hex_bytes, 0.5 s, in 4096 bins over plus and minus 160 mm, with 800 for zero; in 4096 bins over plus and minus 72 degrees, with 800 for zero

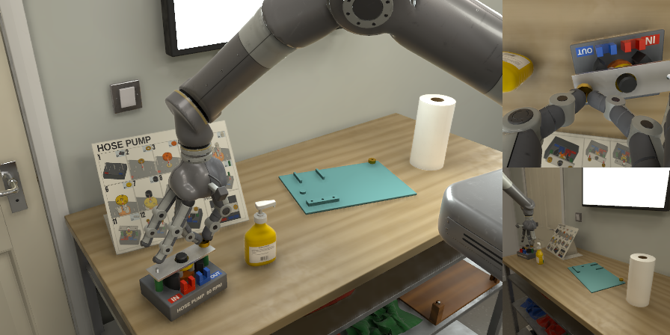R -110 580 826, 0 100 -1, -86 -1 -51, 0, tips 0 -13 176, 30 106 171, 0 11 179, -30 111 168. Base. Camera 1535, -1 46 89, 100 1 0

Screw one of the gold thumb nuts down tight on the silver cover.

7F48018037F97FAE1AFFF8008008008007F480180080080080077085B800800800
